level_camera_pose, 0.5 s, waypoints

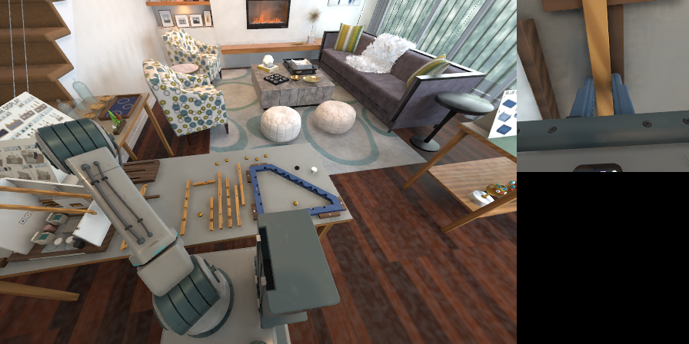R -570 721 386, 0 100 0, 99 0 16, 19. Base. Head -97 49. Camera 741, 0 75 66, 100 0 0
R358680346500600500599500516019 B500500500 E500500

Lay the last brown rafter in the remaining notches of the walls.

R357669346500600500599500516000
